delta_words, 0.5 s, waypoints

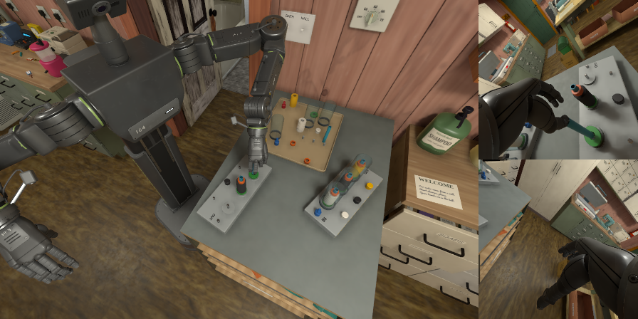R -403 478 110, 0 100 0, 75 0 -67, 81, tips 13 -10 103, 18 89 104, 3 90 105, -11 90 102, -24 88 86. L 24 630 423, 0 100 0, 3 0 100, 24, tips 12 -24 103, 20 -61 105, 6 -60 105, -8 -34 55, -18 -33 50. Base. Camera 1651, -3 81 58, 100 4 0

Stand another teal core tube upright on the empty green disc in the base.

R right 1 up 1 tipaway 0t500500500 L right 2 down 17 away 8 tipaway 0 open 13t501513502i500500500m500500500r500500500l501499499 B500500500
